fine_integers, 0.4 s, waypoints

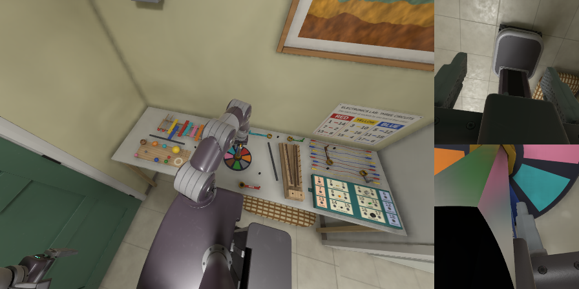R -50 -619 43, 0 0 -100, 99 12 0, 26. L 422 159 312, 0 0 -100, 0 -100 0, 94. Base. Head -75 58. Camera -42 -69 923, 14 -51 -85, -97 -26 0
-5010,-61857,4326,-20789,-23497,-33,2560,42237,15906,31245,-31404,0,20,9400,0,0,0,-13081,10113

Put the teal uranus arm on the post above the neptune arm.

-5075,-62226,10172,-20671,-23692,22,3160,42275,15897,31239,-31412,2,14,9400,26,0,0,-12990,10110
